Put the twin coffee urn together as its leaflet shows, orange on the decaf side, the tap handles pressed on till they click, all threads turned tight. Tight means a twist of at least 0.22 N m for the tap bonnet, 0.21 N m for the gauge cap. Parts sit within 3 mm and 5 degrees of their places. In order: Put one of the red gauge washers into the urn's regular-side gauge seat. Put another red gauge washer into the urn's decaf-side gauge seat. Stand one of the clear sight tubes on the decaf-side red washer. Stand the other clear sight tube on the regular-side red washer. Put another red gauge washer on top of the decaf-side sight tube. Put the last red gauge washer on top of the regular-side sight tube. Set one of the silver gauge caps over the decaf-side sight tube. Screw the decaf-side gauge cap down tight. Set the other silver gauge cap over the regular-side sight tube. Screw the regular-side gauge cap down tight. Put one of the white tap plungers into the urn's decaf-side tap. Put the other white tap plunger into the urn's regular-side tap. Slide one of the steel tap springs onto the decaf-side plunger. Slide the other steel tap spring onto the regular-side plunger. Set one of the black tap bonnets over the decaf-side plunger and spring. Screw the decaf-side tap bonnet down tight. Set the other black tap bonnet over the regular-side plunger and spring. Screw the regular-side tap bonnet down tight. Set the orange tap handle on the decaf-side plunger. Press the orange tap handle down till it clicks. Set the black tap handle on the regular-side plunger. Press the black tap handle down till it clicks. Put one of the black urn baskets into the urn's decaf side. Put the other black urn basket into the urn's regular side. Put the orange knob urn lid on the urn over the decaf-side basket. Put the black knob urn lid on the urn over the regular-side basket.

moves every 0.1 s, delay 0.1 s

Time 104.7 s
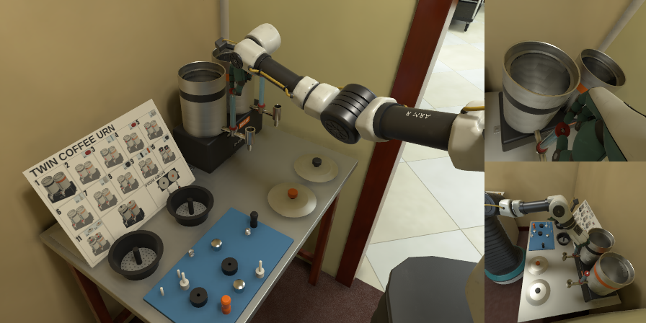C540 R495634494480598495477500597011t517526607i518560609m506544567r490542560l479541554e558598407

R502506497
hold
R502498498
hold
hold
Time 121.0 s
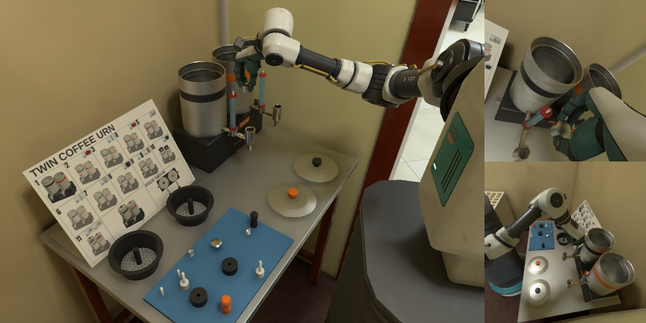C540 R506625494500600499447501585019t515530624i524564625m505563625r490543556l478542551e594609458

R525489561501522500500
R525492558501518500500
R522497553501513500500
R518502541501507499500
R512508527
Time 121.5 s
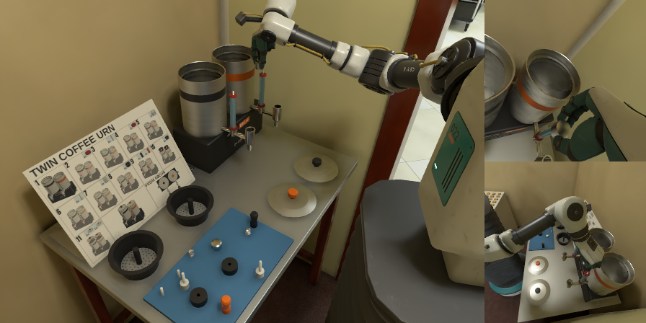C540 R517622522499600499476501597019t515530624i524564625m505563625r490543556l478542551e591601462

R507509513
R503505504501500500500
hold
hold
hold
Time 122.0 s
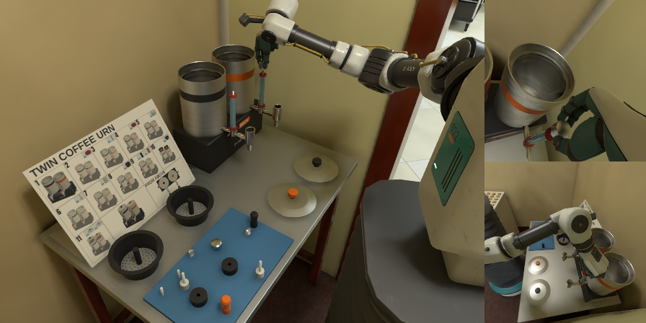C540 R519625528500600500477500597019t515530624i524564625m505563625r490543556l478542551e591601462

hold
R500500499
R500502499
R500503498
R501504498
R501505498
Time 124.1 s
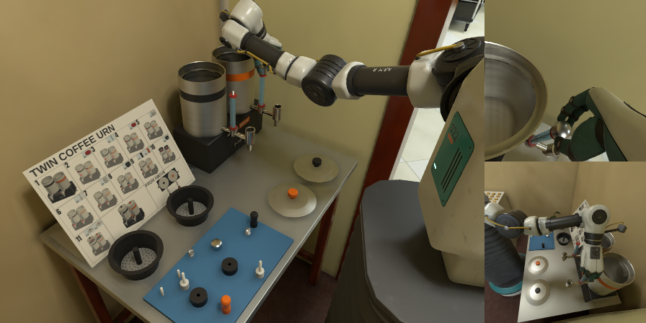C540 R519630528500600500567500574019t513529624i524563625m505563624r490543556l478542551e553600448

R501499498500501500500
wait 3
Rt501510497i500497499m501493497
Rt500499500i500499500m500499500
Rt500498500i500502500m500502500
Rt500496500i500504500m499504500
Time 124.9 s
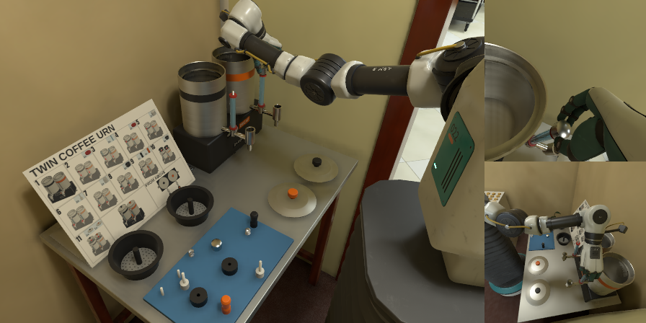C540 R519630528500600500568500573021t513528624i524564625m505564625r490543556l478542551e552600448

Rt500496500i500504500m500504500
Ri500503500m500503500
Ri500501500
Rt501499500m500501500r500498504l501498502
Ri500501500m501502500r500499503l500499503
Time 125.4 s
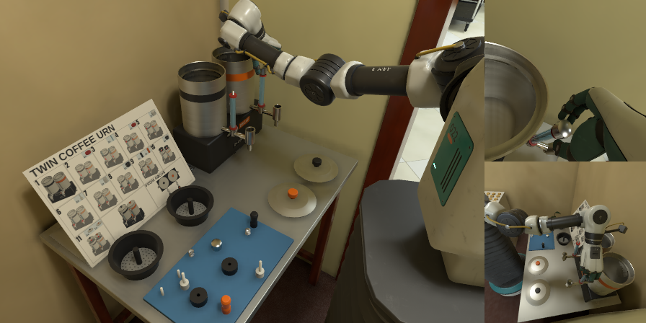C540 R519630528500600500568500573029t513524624i524569625m505568625r490543556l478542551e552600448

Rr500498507l501498506
Rr500500504l500500504
Rt501500500r500500504l500499502
R501498499500497500500r500500502l500500502
R502498500500492500500r500500502
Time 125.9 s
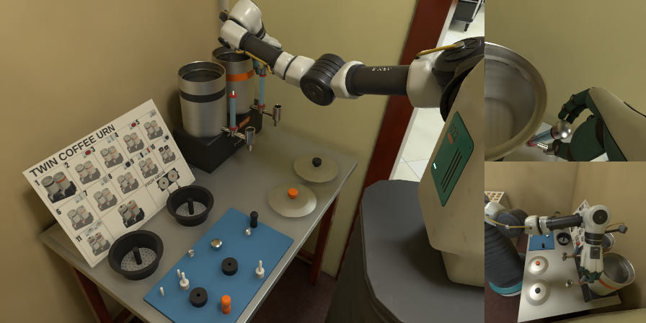C540 R519630528500600500568500574031t515524624i524569625m506570625r490542563l478540557e552600448

R503498501500487500500i500501500
R503497501500484500500r500499502l500500501
R502497501500483501500
R502497501500484501500
R500498504500488500500l501500501
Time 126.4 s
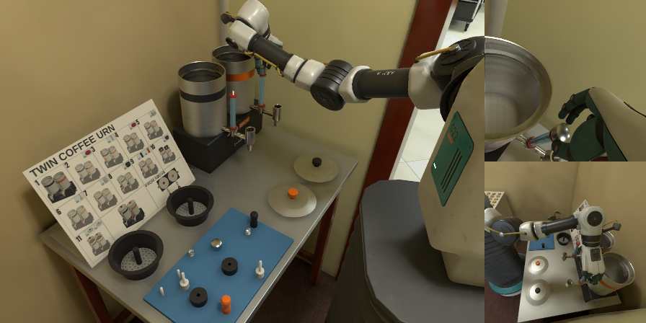C540 R519630529500600500549500587032t515523624i524570625m506570625r490540566l478540559e559604450

R496498510
R495498515500498500500l501499501
R500498519t500505500
R510498517t500507500
R520498511t499508500
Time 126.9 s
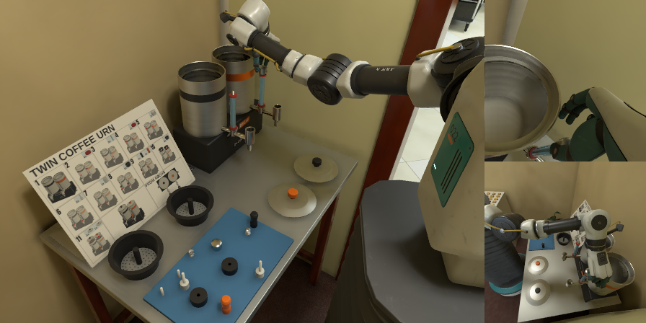C540 R518630536500600499541501591037t516518625i524570625m506570625r490540566l479539560e557601451

R524498501t498508499
R523498489t494506499
R514498479t492500499
R501499475t492495500
R489499479t495492501
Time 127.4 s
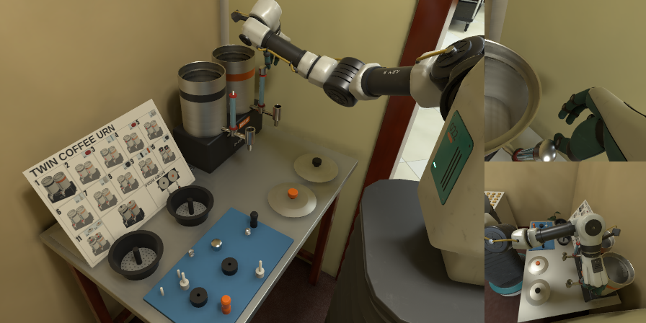C540 R526629534500600500542500591023t514532623i524570625m506570625r490540566l479539560e568605454

R481499487t498491501
R480499498500500500500t502491501
R481500507t506493501
R488500514t509498501
R498499519t510503501
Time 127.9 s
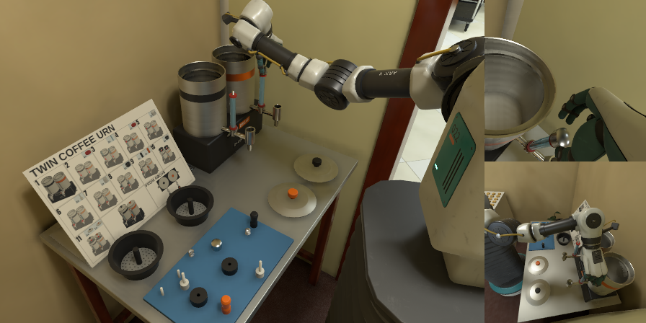C540 R518630532500600500542500591039t508516624i524570625m506570625r490540566l479539560e562605451

R510498517t508507500
R520497511t504508500
R523497499t501507499
R521497488t496507499
R513498479
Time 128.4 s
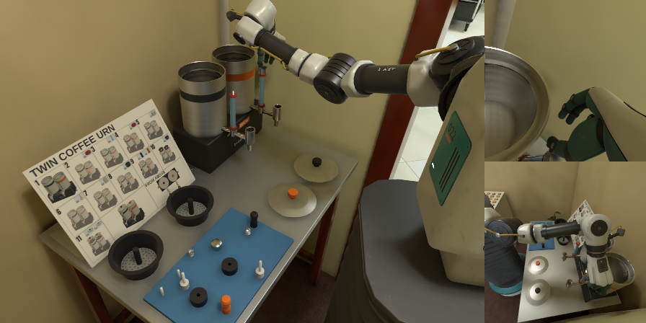C540 R523630538500600500542500591029t524526624i524570625m506570625r490540566l479539560e562601453

R502499475t492496501
R490500478t491491502
R481501485t494487503
R477501495t498484503
R478501505t504485503
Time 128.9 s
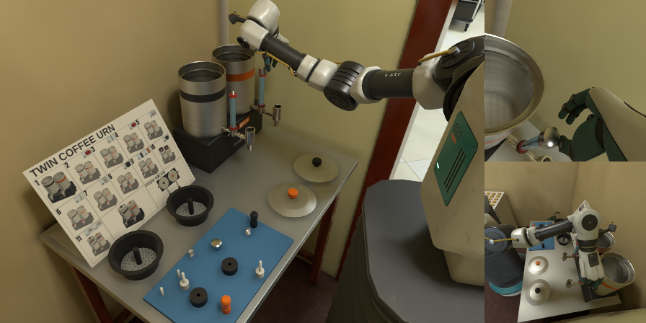C540 R523629530500600500542500591026t506529623i524570625m506570625r490540566l479539560e567606453

R485501513t509491502
R496500519t511499501
R509499517t507504500
R519497510t505506499
R523497499t501508499
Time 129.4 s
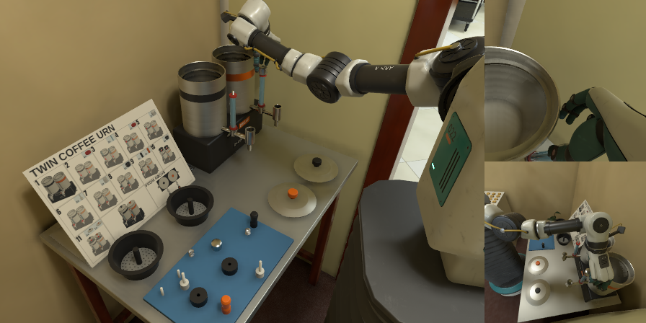C540 R519630537500600499542500591040t518515625i524570625m506570625r490540566l479539560e557600451

R521497487t497508499
R514498479t494505499
R503498475t491498500
R491500477t489491502
R481501484t490486503
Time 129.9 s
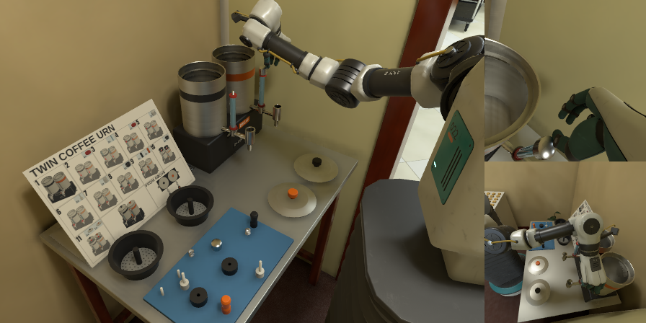C540 R526629533500600501543499590019t519536621i524570625m506570625r490540566l479539560e569606454

R480502490t494482504
R484502494t500481503
Rt506485502
Rt508493501
Rt505503500
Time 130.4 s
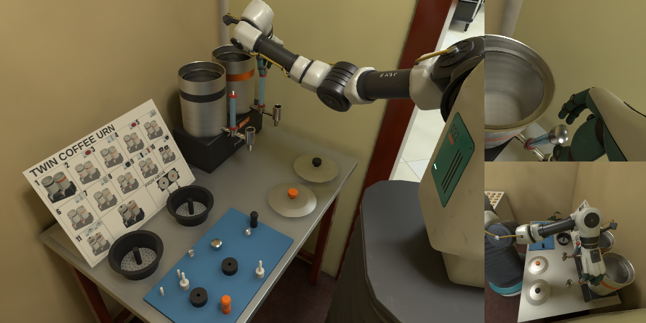C540 R520630530500600500542500591039t510516624i524570625m506570625r490540566l479539560e564606451

Rt504507500
Rt502508500
R502497497
R504497498t500505500
Rt500505499
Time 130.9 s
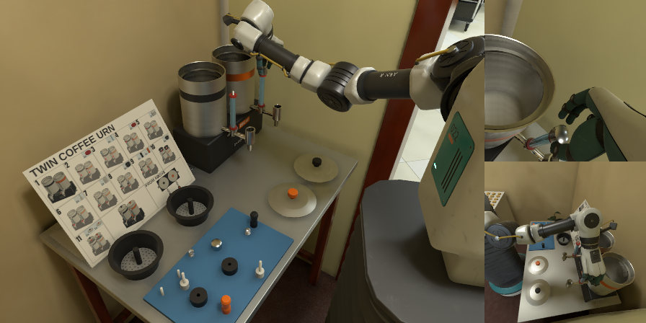C540 R520630530500600500542500591035t516520625i524570625m506570625r490540566l479539560e564606451

R504497499t499505499
Rt499506499
Rt498507499
hold
R502497500t498508498
R498497505
R494498511t497509498
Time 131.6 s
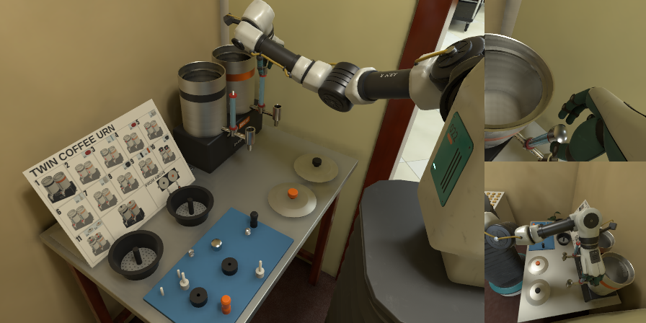C540 R520630530500600500542500591035t516520625i524570625m506570625r490540566l479539560e565606452

R497498517t499511498
R505498520
R516498516t501516498
R525498508t497517497
R525497495
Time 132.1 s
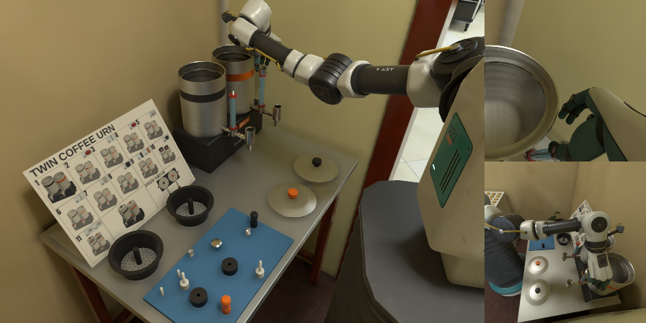C540 R519630537500600500542500591033t520522624i524570625m506570625r490540566l479539560e559601452

R519497483t493503499
R505497477t499494502
R494498479t501491502
R484499486t502491502
R482499494
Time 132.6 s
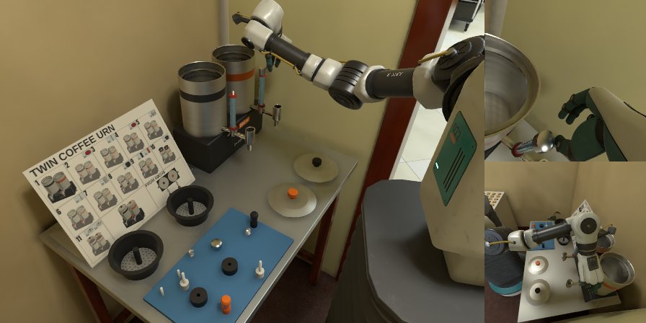C540 R526630531500600500542500591026t514529624i524570625m506570625r490540566l479539560e571607454

R483499502t503495501
R487499508t507497501
R492499512t509501500
R497498515t509506500
R504498515t506509499
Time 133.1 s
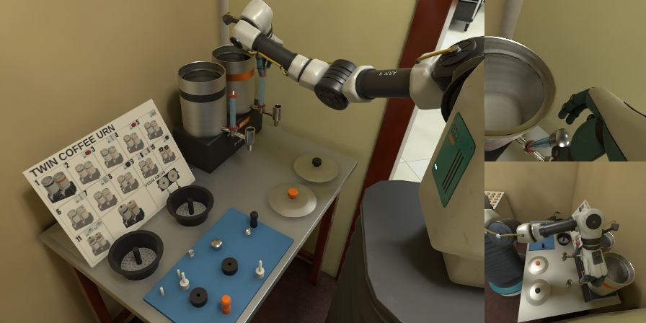C540 R519630532500600500542500591040t513515625i524570625m506570625r490540566l479539560e561604451

R510498513t503511499
R517497507t500511499
R520497501t496510499
R520497494
R516499488t492502500
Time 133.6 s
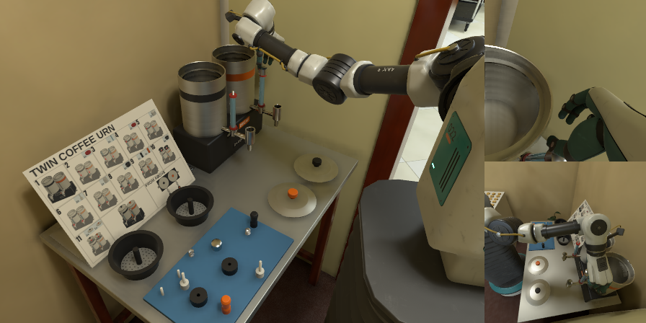C540 R522630538500600500542500591028t525527624i524570625m506570625r490540566l479539560e563602453

R508499483t492497500
R501498482t493495500
R494498485t495494501
R490498489t498493501
R488499494t500494501
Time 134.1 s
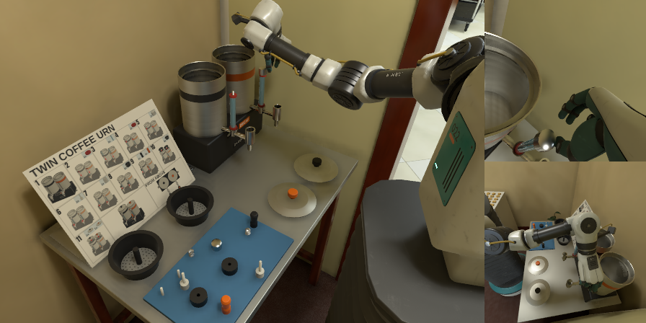C540 R526630531500600500542500591028t512528623i524570625m506570625r490540566l479539560e571607454

R487499498
R488499503t504497501
R489498507t506499501
R492498511t508502500
R496498514t509506500
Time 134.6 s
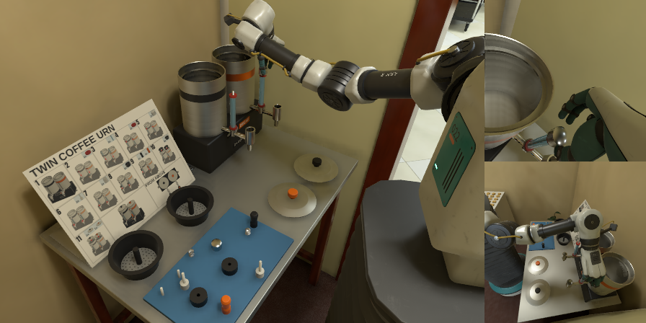C540 R520630531500600499542500591038t508517625i524570625m506570625r490540566l479539560e563605451

R504498515t508510499
R511498514t505512499
R517497508t501513498
R520497501t497511498
R520497494t495508499
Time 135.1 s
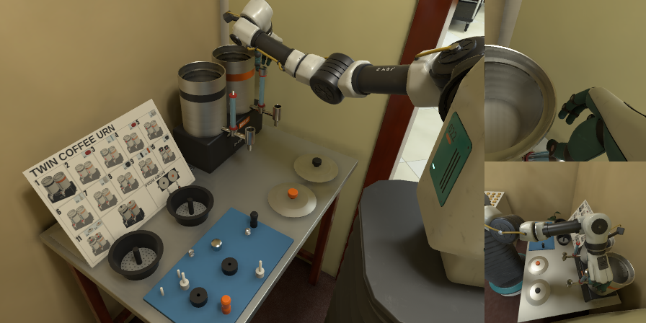C540 R520631537500600500542500591033t523522624i524570625m506570625r490540566l479539560e560601452

R516498488t493502500
R509498483t492497501
R501498482t493495501
R494498485t495493501
R490499489t497493501
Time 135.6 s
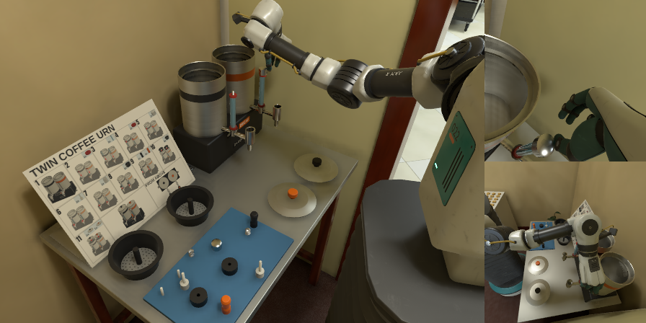C540 R527630533500600500542500591025t515530623i524570625m506570625r490540566l479539560e571606454

R488499493t499494501
R487499495t502494501
R490498497t504496501
Rt505499501
Rt505501500
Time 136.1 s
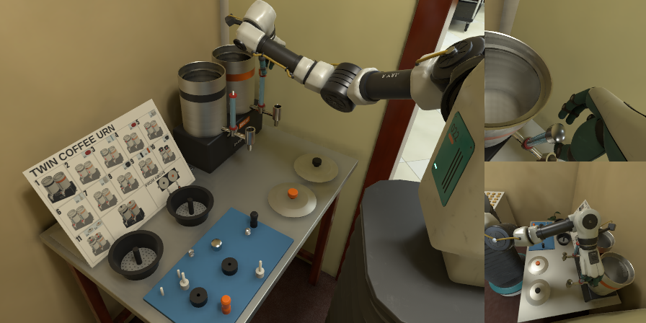C540 R521630529500600500542500591035t511521624i524570625m506570625r490540566l479539560e566607452

Rt504502500
hold
Rt503503500
R501498498500498500500t502503499i500501500m501501500
R500498498500489500500
R500498497500478500500
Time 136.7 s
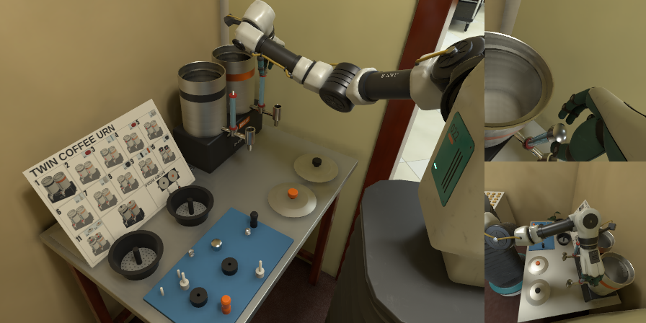C540 R521630529500600500541500591035t516520625i524571625m506570625r490540566l479539560e566607452

R500497497500469501500t501503500m500501501
R501497496500464501500
R500497495500465500500
R499497494500469500500t499502500
R499498495500480501500t498500500
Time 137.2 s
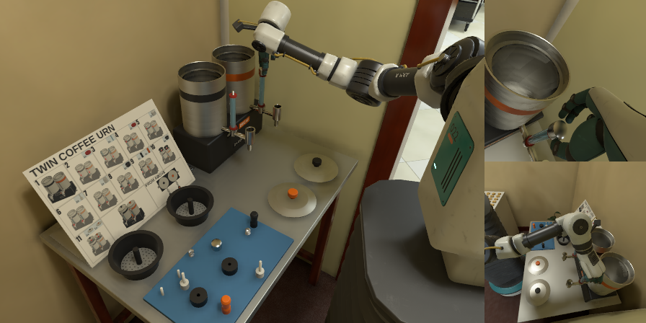C540 R521630529501600500495500600033t517523624i524571625m507572626r490540566l479539560e586606458

R499498497500491501500t498499500
Rt499498500
hold
hold
R501498499
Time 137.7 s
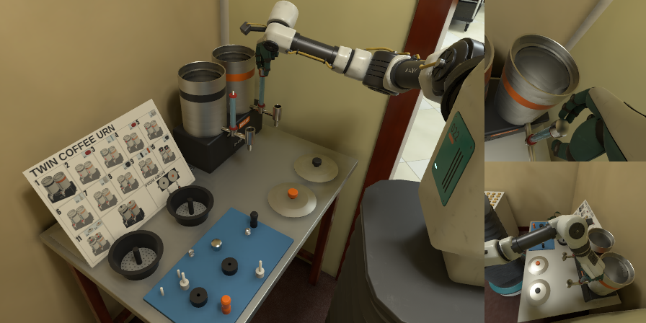C540 R520630528500600500477500597034t515523624i524571625m507572626r490540566l479539560e594602461

Rt500505500i500497501m500494500
hold
Rt500505500i500496500m500494499
Rt500504500i500494500m500494500
Rt500504500i500494500m500494500
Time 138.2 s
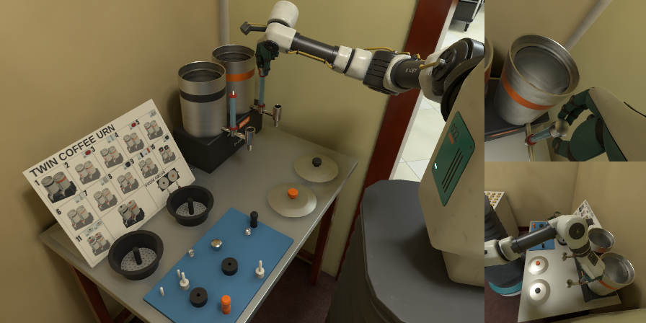C540 R520630528500600500477500597026t515527624i524569626m507566626r490540566l479539560e594602462

Rt500504500i500499500m499500500
Rt500504499i499496499m500497498
Rt501516495i498490497m499491496r500500498l500501498
Rt503526490i498484495m499485494r500500497l500500497
Rt503529488i497482494m499484493l501500497
R500498498500502500500i497482494r500500497l501500497
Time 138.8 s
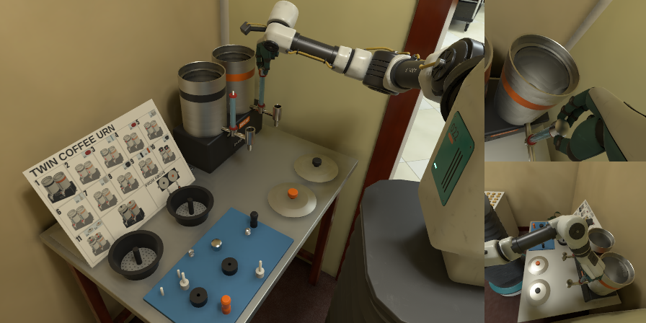C540 R520630528500600500477500597018t515531624i524566626m505562625r490540564l479539558e594602462

R500498498500511500500r500500497
R500498499500521500500l500500498
R500498499500531500500t504529488r500500497l500500498
R500498499500535500500
R501498498500538499500r500501497l500501498
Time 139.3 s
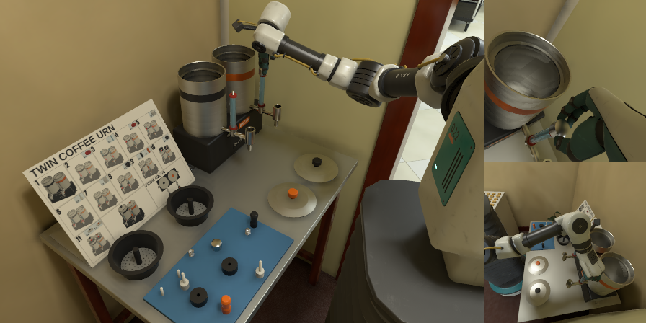C540 R520630528499600500507500600018t514530624i523565626m505562625r490540560l479539554e583607457

R501498499500538499500
R501498499500535499500
R501497499500530500500m500487494r499501498l500501499
R501497499500523500500
R501497499501516500500
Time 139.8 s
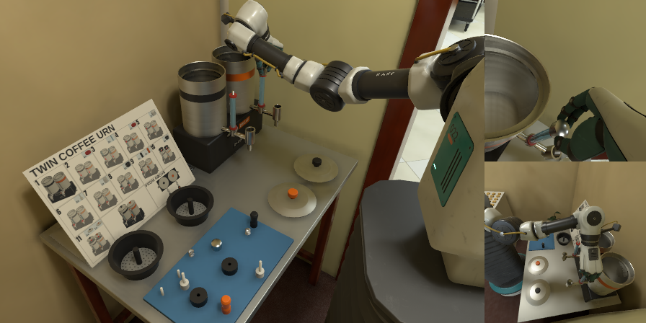C540 R520630528500600499560501580018t514530624i523564625m506562625r490541557l479541552e559605450

Rr500502499l500501499
R502497499500503500500
hold
R502497499500500500500
hold
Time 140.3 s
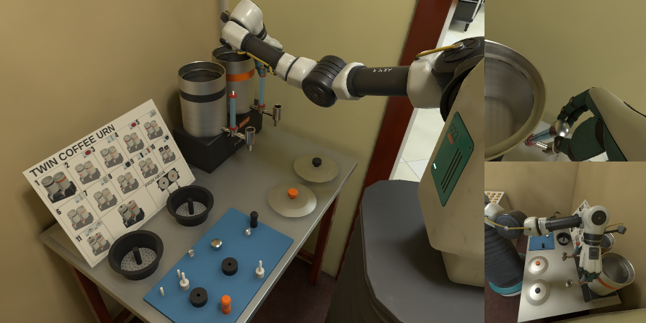C540 R520630528500600499568500573018t514530624i523564625m506562625r490543556l478542551e554601448

hold
Rt503516495i499492497m500493497
Rt500501500i500499500m500499500
Rt500498500i500502500m500502500
Rt500497500i500504500m500504500
Rt501493500i500508500m500509500r500499502l500499501
Ri500506500r500497503l500500503
Ri500503500r500499505l500499504
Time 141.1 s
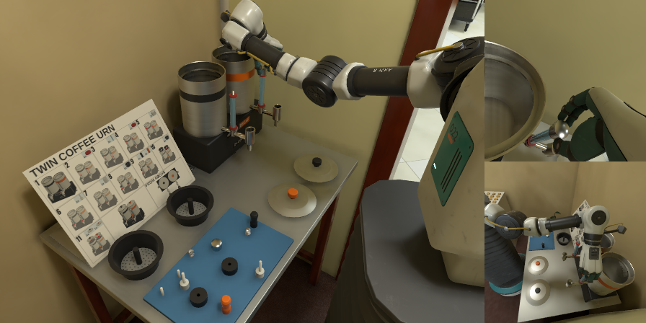C540 R520630528500600500568500574027t514525624i524569625m506566625r490543556l478542551e554601448

Rt501499500r500499503l501497504
Rt501501500r500501505l501498505
Rr500499505
Rr500499505
Rl500500502
